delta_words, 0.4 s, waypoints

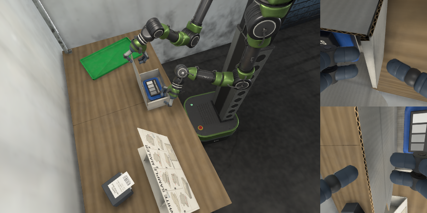R -183 815 791, -28 95 -10, 91 30 30, 35, tips 0 -26 128, 12 26 130, -12 26 130. L -30 1043 680, -56 83 4, 20 18 -96, 30, tips 0 23 128, 12 -24 130, -12 -25 129. Base. Camera 1114, -4 86 52, 100 5 0

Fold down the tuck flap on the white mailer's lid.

R left 5 down 18 near 1 ccw 1 tipleft 1 close 13t500506501i500495501m500494501 L down 16 tipaway 0 close 13t500495501i500506501m500506501 B500499500
